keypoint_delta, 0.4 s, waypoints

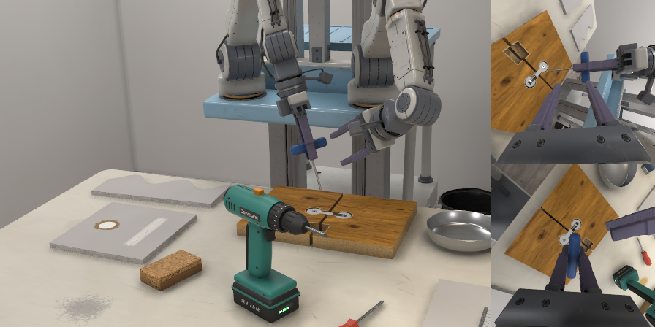R 120 517 1469, 24 94 -23, 16 -27 -95, 17. L 181 488 1417, -49 54 69, -31 -84 44, 50. Camera 679, -2 34 94, 100 5 0

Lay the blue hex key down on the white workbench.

R495497515499490454508493495 L493491520495470506486478518
